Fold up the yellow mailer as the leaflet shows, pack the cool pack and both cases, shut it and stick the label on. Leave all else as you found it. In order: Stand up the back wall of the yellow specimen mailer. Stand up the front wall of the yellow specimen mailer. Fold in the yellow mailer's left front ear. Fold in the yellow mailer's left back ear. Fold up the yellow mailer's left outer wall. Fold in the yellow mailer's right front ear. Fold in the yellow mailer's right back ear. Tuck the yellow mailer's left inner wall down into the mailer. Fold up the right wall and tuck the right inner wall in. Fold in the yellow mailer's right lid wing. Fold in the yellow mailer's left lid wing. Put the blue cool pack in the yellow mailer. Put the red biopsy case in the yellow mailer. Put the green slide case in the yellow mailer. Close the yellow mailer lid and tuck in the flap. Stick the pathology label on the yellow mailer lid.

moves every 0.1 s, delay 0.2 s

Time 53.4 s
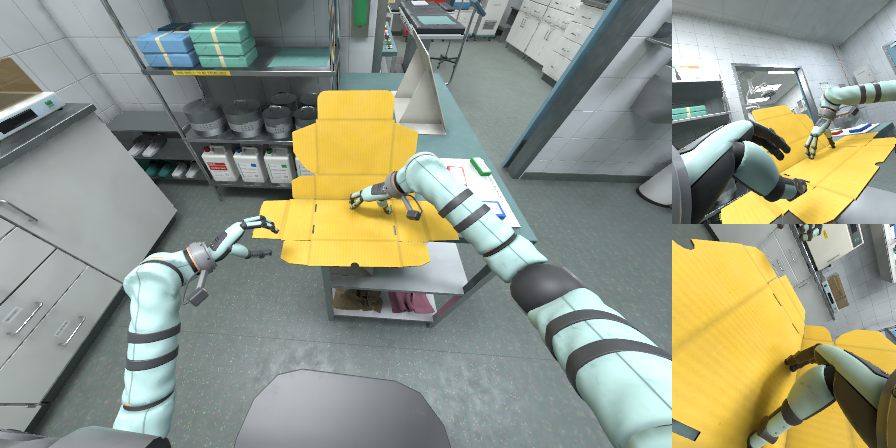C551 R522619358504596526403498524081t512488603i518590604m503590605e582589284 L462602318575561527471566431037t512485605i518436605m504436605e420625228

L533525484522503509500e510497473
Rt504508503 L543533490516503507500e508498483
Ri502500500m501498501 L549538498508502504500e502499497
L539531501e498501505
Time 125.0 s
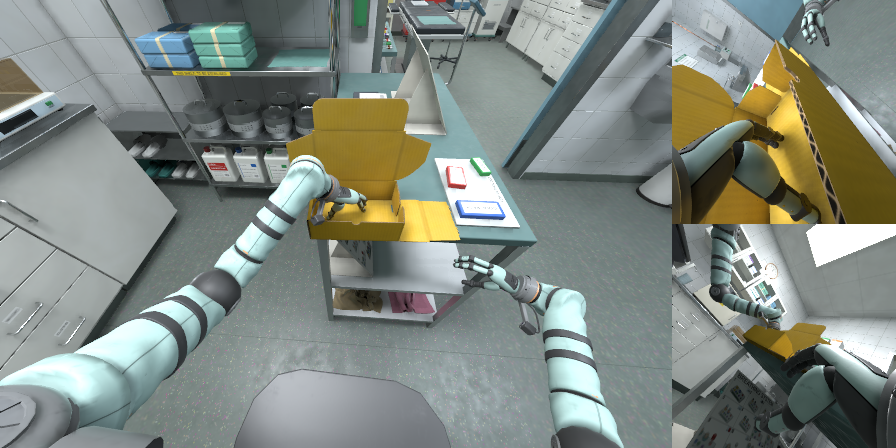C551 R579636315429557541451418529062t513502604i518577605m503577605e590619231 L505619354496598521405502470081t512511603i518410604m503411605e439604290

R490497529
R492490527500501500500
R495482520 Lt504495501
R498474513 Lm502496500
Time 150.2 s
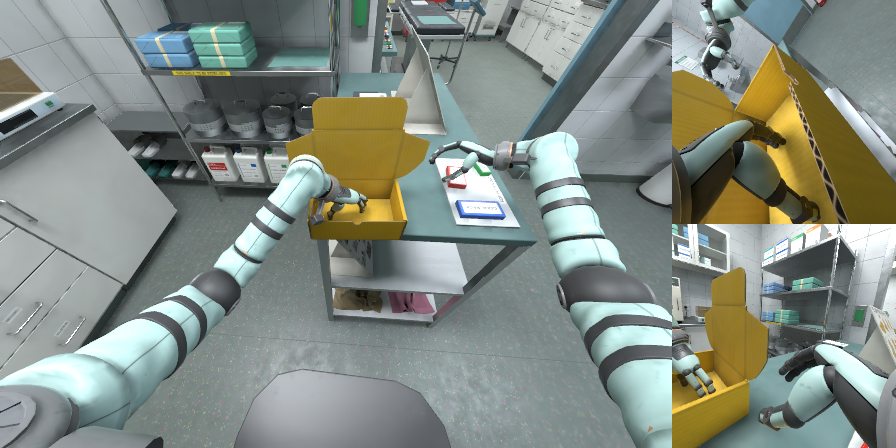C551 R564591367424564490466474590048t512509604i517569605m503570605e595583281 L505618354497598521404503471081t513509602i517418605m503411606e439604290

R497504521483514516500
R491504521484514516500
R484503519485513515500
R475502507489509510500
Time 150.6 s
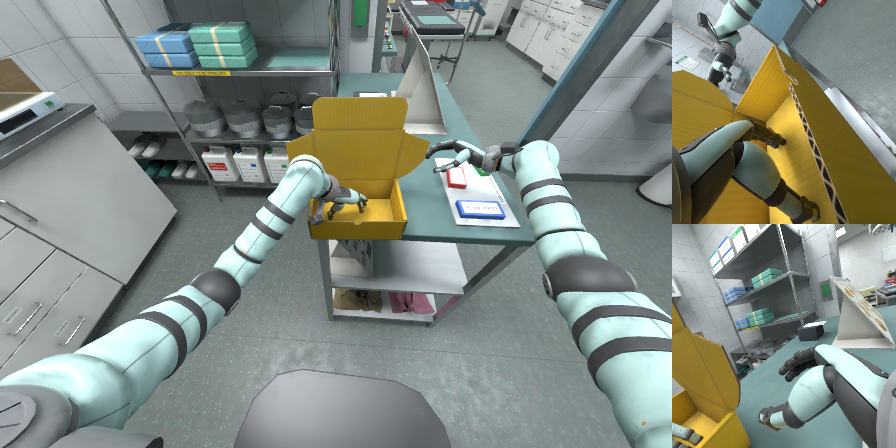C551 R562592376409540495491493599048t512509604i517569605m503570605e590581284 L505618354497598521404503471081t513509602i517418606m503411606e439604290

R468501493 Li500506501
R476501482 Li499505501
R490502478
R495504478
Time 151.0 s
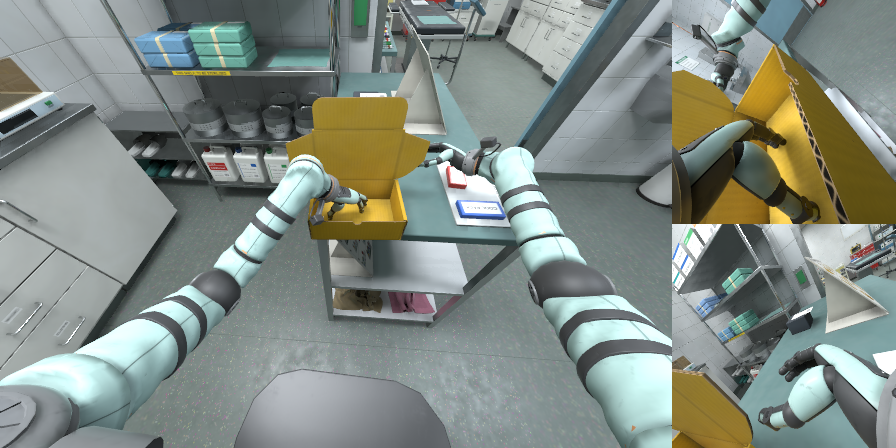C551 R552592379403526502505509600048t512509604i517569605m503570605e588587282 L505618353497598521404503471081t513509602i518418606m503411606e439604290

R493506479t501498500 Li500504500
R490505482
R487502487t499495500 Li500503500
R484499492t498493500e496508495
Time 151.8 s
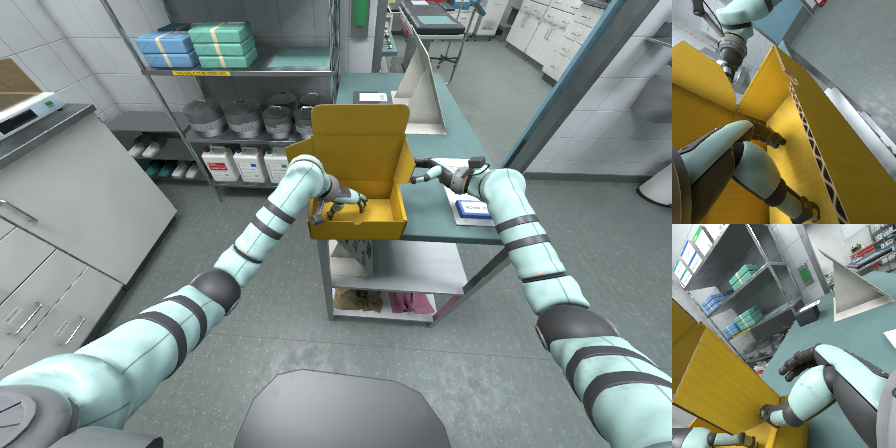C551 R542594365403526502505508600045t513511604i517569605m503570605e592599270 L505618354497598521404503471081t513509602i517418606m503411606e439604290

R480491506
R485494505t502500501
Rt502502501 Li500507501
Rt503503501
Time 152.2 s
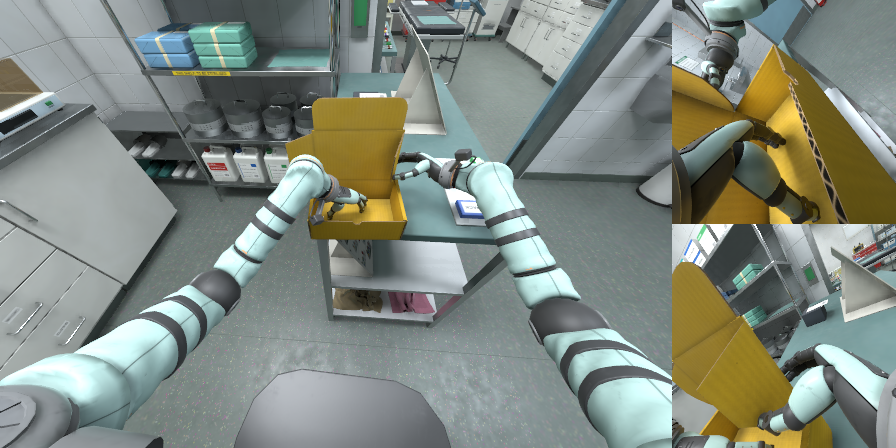C551 R534590367403526502504508600052t510505604i517569605m503570605e589598273 L505618354497598521404503471081t513509602i517418606m503411606e439604290

Rt503504500
Li500508502
Rt503500500i500499500m500499500
R499500500t501497500i500494500m500494500
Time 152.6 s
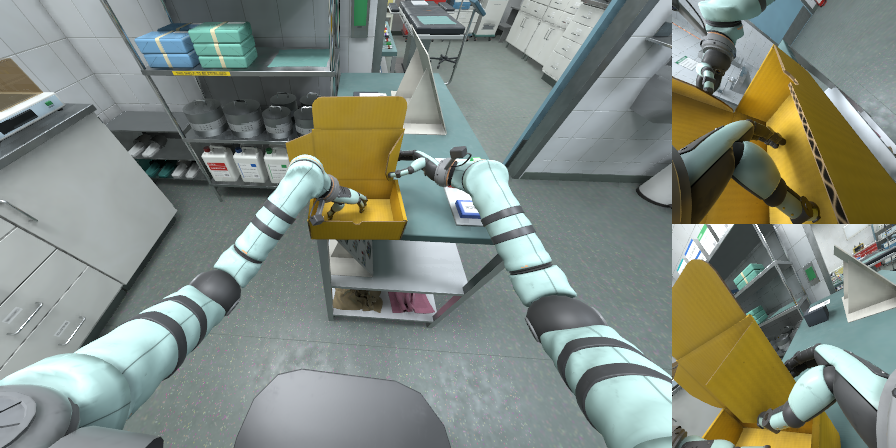C551 R532589367403526502504508600051t511506605i517569605m503570605e589597274 L505618354497598521404503471081t513509602i517418606m503411606e439604290

R499500499i500488500m500488500
R499500499i500488500m500488500
Ri500488500m500487500 Li500507501
Rt501502500i500499500m500500499 Li500506501
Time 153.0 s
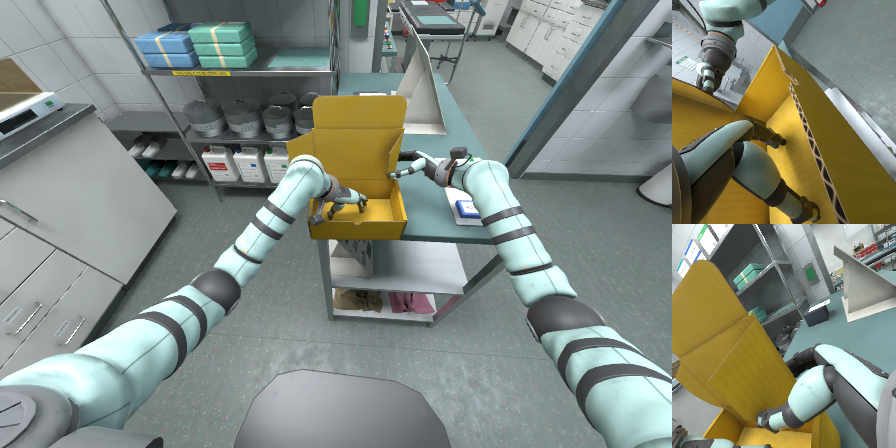C551 R532589366403526502504508600046t512505605i517563605m503564606e589598273 L505618354497598521404503471081t513509602i517418606m503411606e439604290

R499499502t502511500i500499499m500500499
R499500503t502515500i500498499m500499499
R499500504t501511499i500497499 Li500505501
R499500504i500495499m500495499
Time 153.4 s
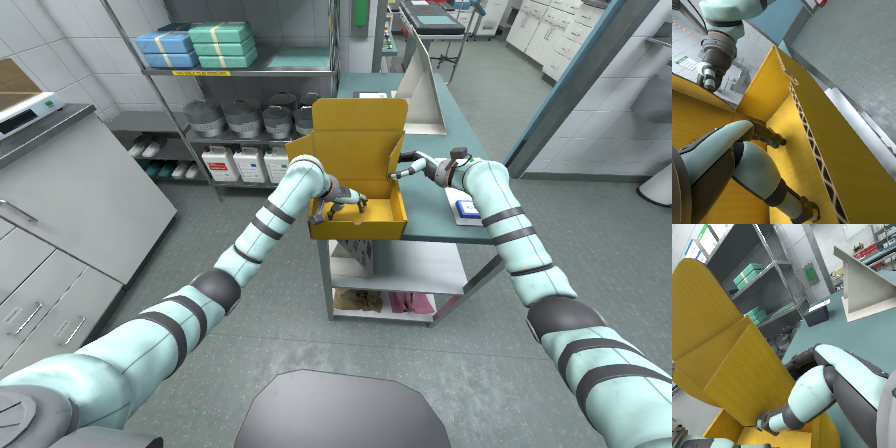C551 R532589366403526502504508600041t512504604i517557605m503559605e589598273 L505618354497598521404503471081t513509602i517418606m503411606e439604290

R500500504t500505500i500494499m500494499
R500500504t500505500i500494499 Li500504501
R500500504t500506500
R500500504t500507500i500496500m500497500 Li500504500
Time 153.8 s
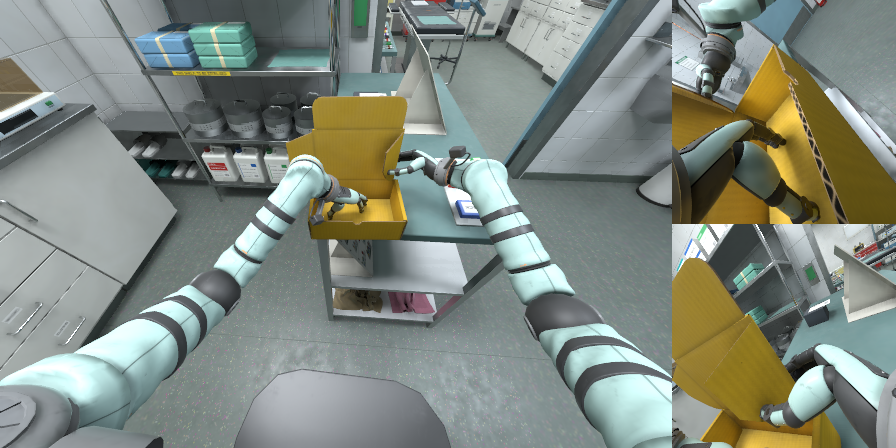C551 R532589368403526502504508600030t513512604i518554605m503555605e588597275 L505618354497598521404503471081t513509602i517418606m503411606e439604290

R500500504t500507499m500497500 Li500503500
R500500504t500507499i500496500m500497500
R500500504t500508499i500495499m501496499
Ri500495499m501496499
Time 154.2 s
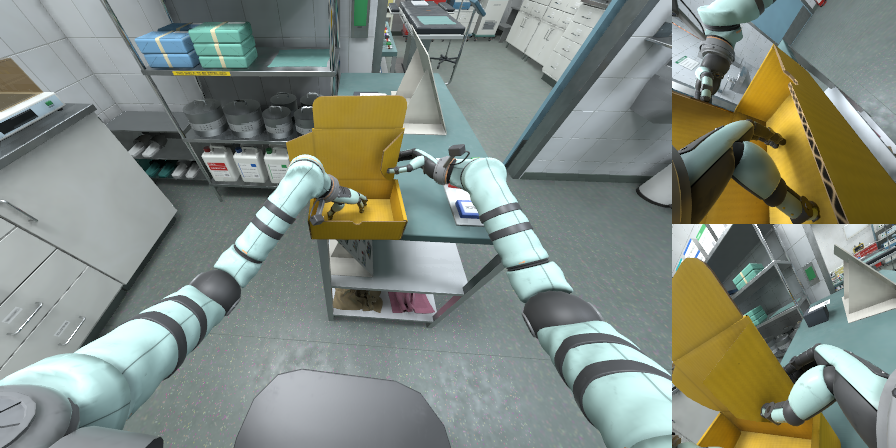C551 R533589369403526502504508600024t513515605i518551605m503552605e588596276 L505618354497598521404503471081t513508602i517418606m503411606e439604291

R499500502 Li501504501
Rt501508499i500495499m500497499
Rt501509499i500495499m500496500 Li501505501
Rt501510498i499494498m500496499 Li500505501
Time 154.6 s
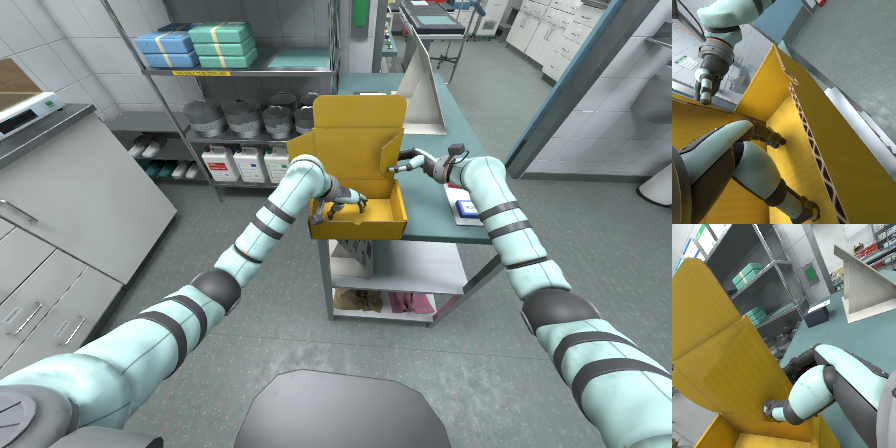C551 R533589370403526502504508600018t512517604i518548605m504549605e587596276 L505618354496598521404503471081t513508602i517417606m503411606e439604290

Rt501511498i499493498m500495499
Rt501512497i499492497m500494498 Li500506501
Ri500492497
Rt501511497i500492497m500494498
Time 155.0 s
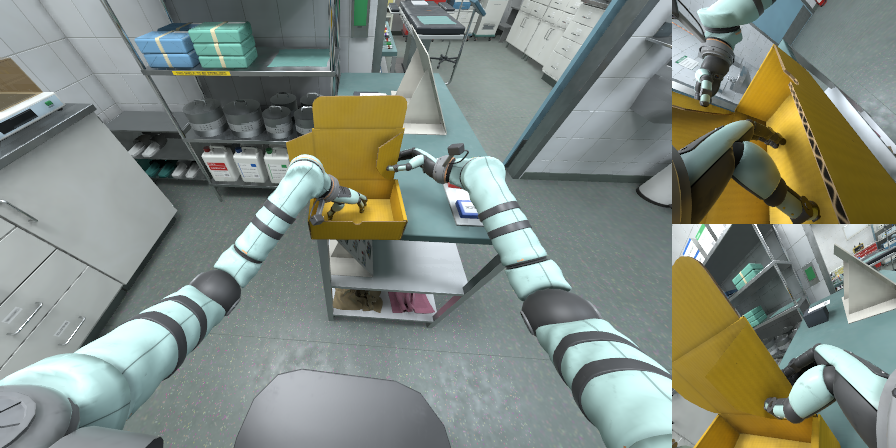C551 R533589370403526502505508600012t513521604i517545604m504547605e587596276 L505618354497598521404503471081t513508602i518418606m503411606e439604290

Rt501511497i500492497 Li500507501
Rt501511497i499492497m500494498
Rt501512497i499492497
Rt501513496i499491497m500494498 Li500508502
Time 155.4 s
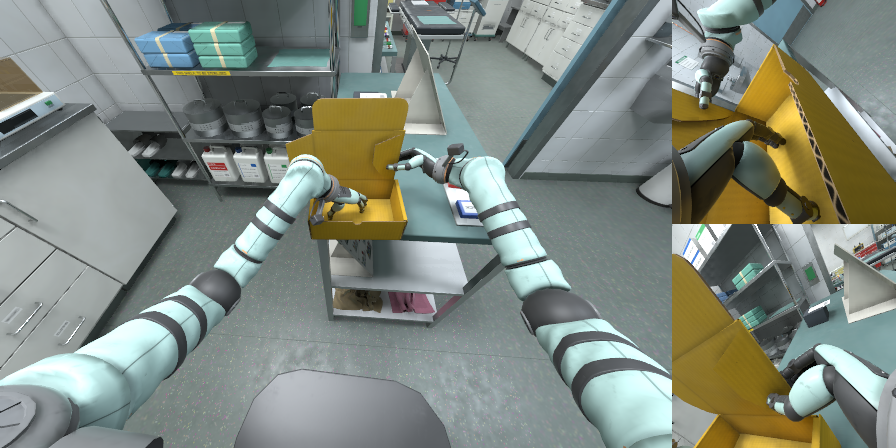C551 R532590370403526502505508600003t513527603i518541603m504543604e587596276 L505618354497598521404503471081t513508602i518418606m503411606e439604290

Rt501515495i499490496m501493497
Rt502517495i498489496m501492497
R500499500t502517494i497489495 Li500508501
Rt501514496i497492497m500494498
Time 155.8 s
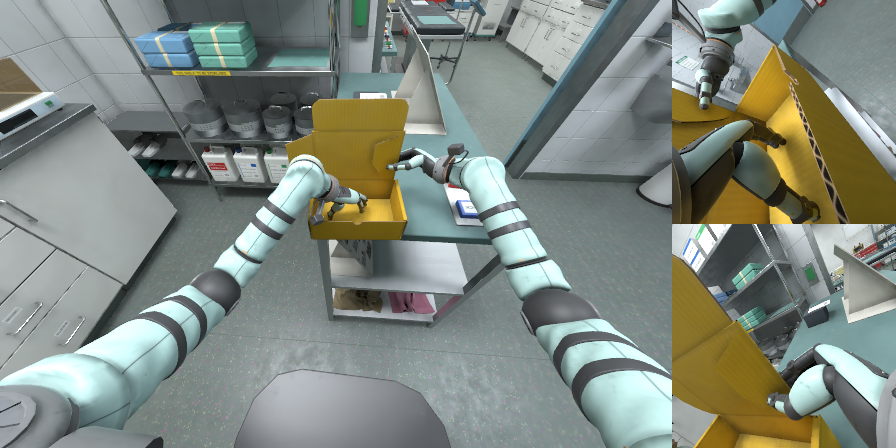C551 R532590370403526502505508600001t513527603i519540604m504542605e587596276 L505618354497598521404503471081t513509602i518418606m503411606e439604290

Rt501510497i497495498m499495498 Li500507501
Rt501507498i498497498m499496498
Rt501504499i498498499m500497498
Rt501503500i499500500
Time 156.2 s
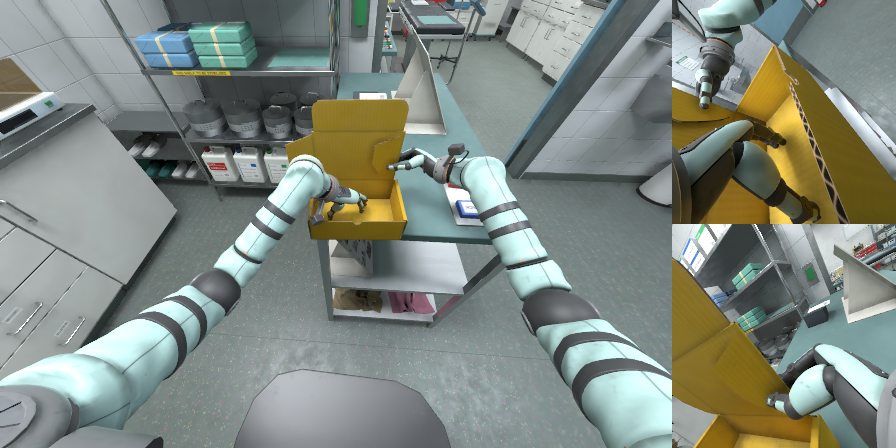C551 R533589370403526502505508600002t513526604i518539605m503542606e587596276 L505618353497598521404503471081t513509602i518418606m503411606e439604290

Rm501498499
Rt501503499i500502500
Rt501502499
Rm500498499
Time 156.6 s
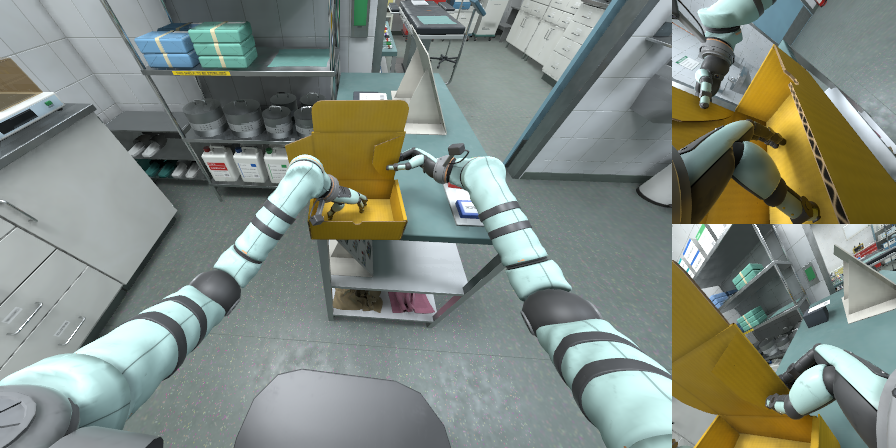C551 R533589370403526502505508600003t512525605i517540605m504541605e587596276 L505618354497598521404503471081t513509602i517418606m503411606e439604290

Rt501502500
Rt501502500
Rm500499500
hold
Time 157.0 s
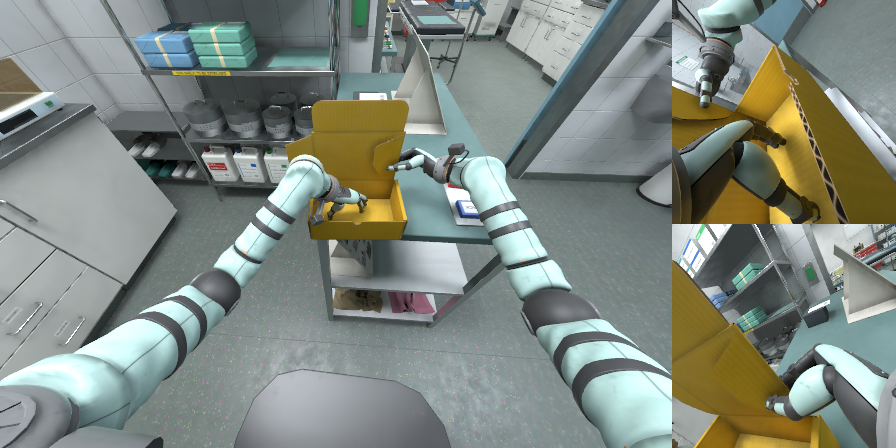C551 R533589370403526502505508600005t512523604i517539604m504542605e587596276 L505618354497598521404503471081t513509602i517418606m503411606e439604290

Rt501502500
R502499500t500501500i500501500m500499499
R505500499t500499500m500500499
R508500498m500501500
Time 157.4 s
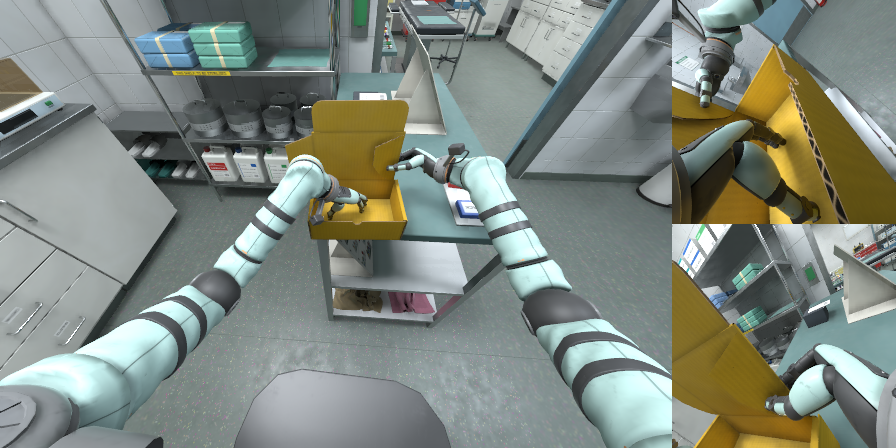C551 R533589370403526502504508600006t512522605i517539605m504542606e587596276 L505618354497598521404503471081t513509602i517418606m503411606e439604290

R510499498t500499500i500502501m500502500 Li500507501
R522499498i500503501m500502500
R536500498t501498499i500505500m500505499
R540500491503497495500t501493499i500518500m500515499
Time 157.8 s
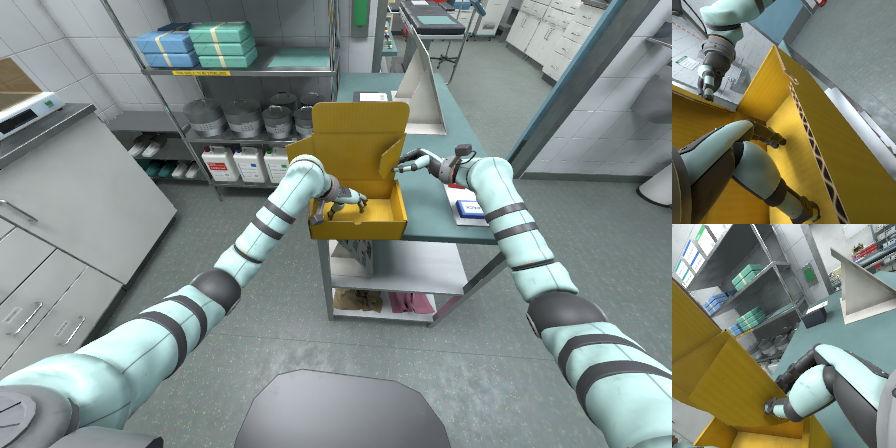C551 R537589369403526502505508600011t512519605i517542605m504545606e589596275 L505618353497598521404503471081t513509602i518418606m503411606e439604290

R536499484506493490500t501488499i500522500m500515499
R523499487505494491500t500485500i500523499m500517500
Rt500483500i500521499m500519500
Rt500482500i500520500m500521501
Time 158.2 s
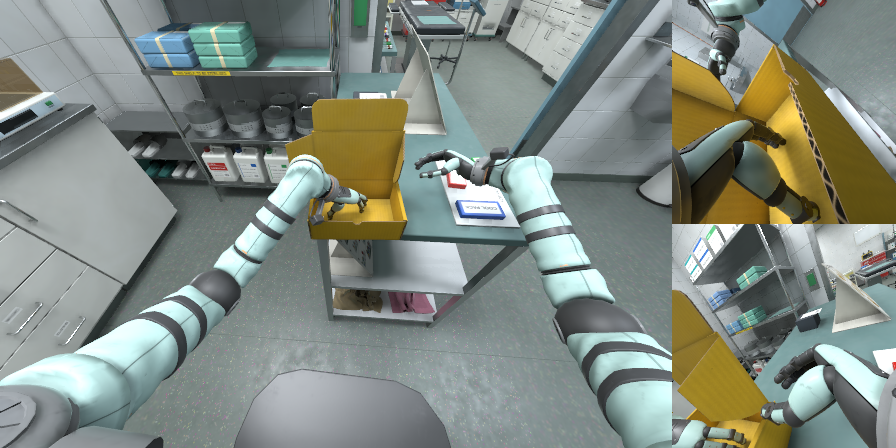C551 R553589364406534499499502600034t513511604i517558606m504558605e597594271 L505618354497598521404503471081t513509602i517418606m503411606e439604290

Rt500485499i501519500m500521500 Lt504498500i500508501
Rm500517500
Ri500508498
Ri500504499
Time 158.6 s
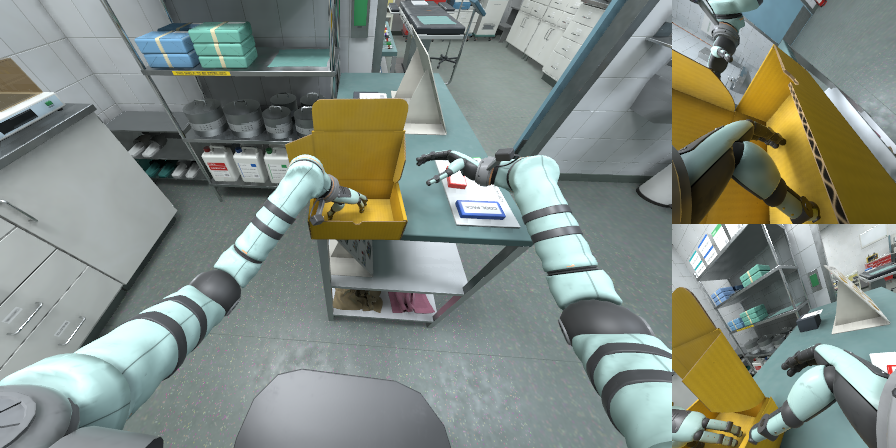C551 R554590363407536498498502600079t512492604i518583606m504583606e598594270 L505618354497598521404503471081t513509602i517418606m503411606e439604290

hold
hold
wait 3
R506499488506494491500 L496482498t501486504m500504500
R512498474511489482500 L493455494t500481503i500510500m500509500
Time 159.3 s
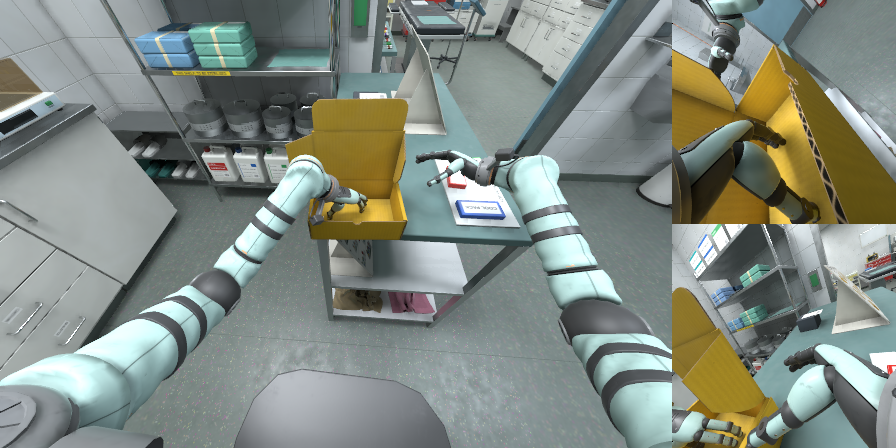C551 R554589363407536498498502600081t512489603i518589604m504590606e598594270 L505618354497598521404503471081t513509602i517418606m503411606e439604290

R514496467513487479500 L486440489i501507499m500511500
R514495464513486478500 L474444483t498492500i501505499m500511500
R510495466514485477500 L457461479t499501499i500501499m500511499e469491503
R505497471513485478500 L443478478t499501500i500501500m500505500e457499492
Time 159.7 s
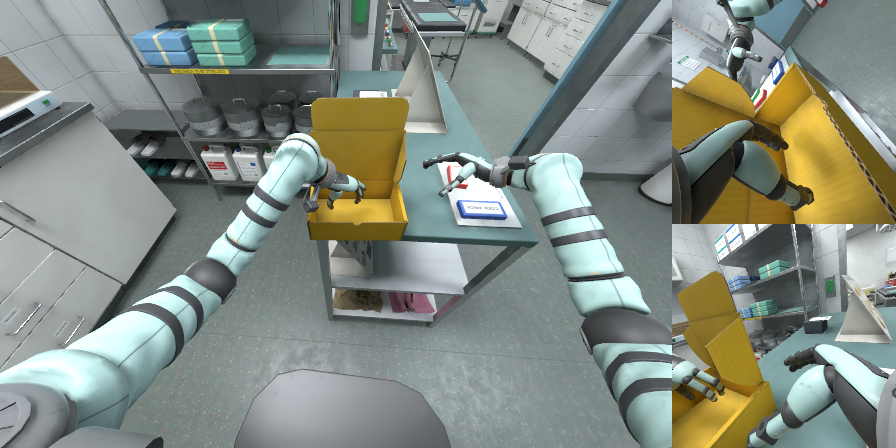C552 R558590353417555493485491598081t512489603i518589604m504590606e604592263 L501603350496598520405502470057t514493605i517428606m503419606e436598293

R498498478513486478500 L436486479498499499500t500499500m500505500e450500486
R493499482513486478500 L437488482497497497500t501485499i500511499m500504500e450497483
R488499486513485478500 L448490494492493492500t500499500i500501500m500502500e463498484
R485499488512486478500 L461493506487488486500t500502500i500498500m500501500
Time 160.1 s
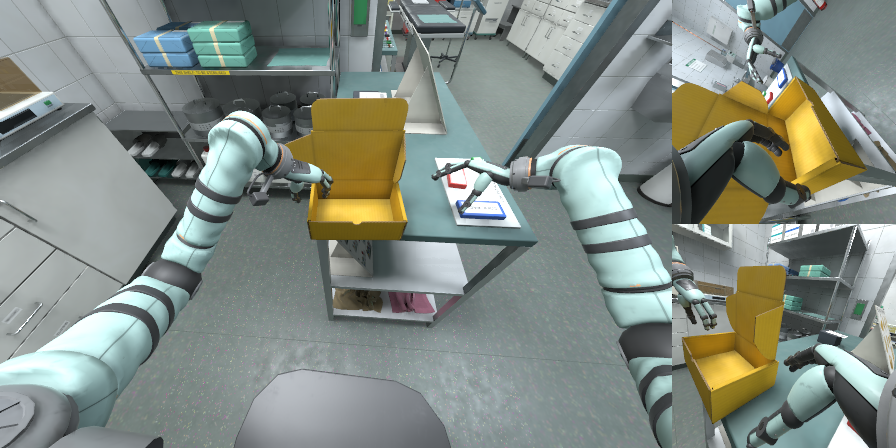C551 R561590342442581492460481590081t512489603i518589604m504590606e611589260 L480591342496598520405503469051t512492605i518430605m503428605e418597292

R483499490512486478500e495496510 L476496516485486483500
R481499491513486479500 L486499521485485483500
R479500492513486479500 L492500522485484483500
R476501493513486479500 L493500522486484482500
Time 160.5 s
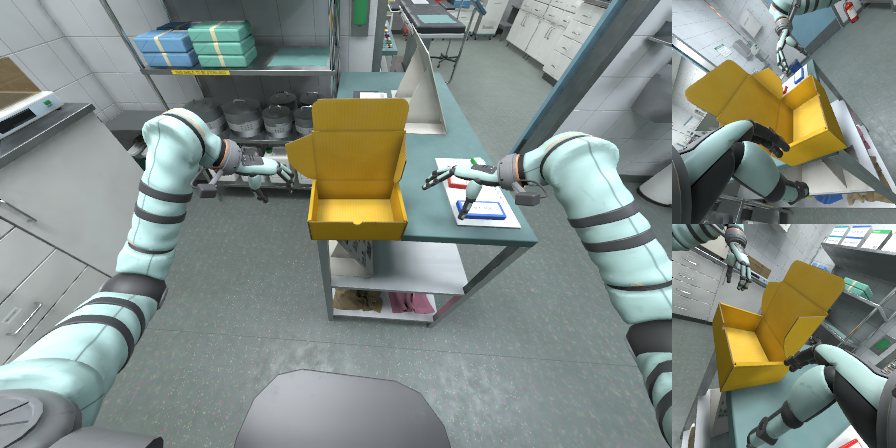C551 R557591337473596500436482575081t512489603i518589604m504590606e612586262 L463589344513599505412514454046t513490605i518431605m503431605e408596287

R466501497512487480500 L493500522487485482500e511505502
R455502502510489482500 L493500521486485482500e512505502
R445504512506494489500 L493501521486484482500
R441507519503498497500e453505532 L493501521486484482500
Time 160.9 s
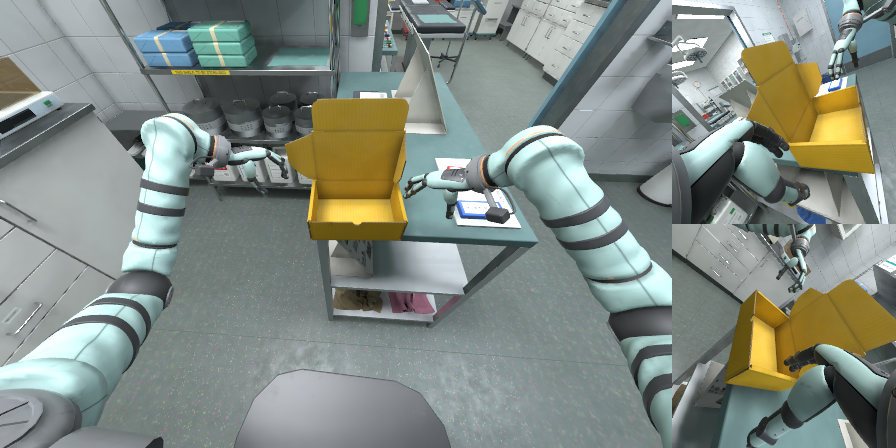C551 R546592335503599517418493557081t512489603i518589604m504590606e607584268 L461589353540591489431522431048t513491605i518431605m503431605e410598287

R453520520 L494502521486485483500
R471536518 L496502521486485483500
R488546514500500501500 L499502521486484482500
R499549510 L502503521486484482500
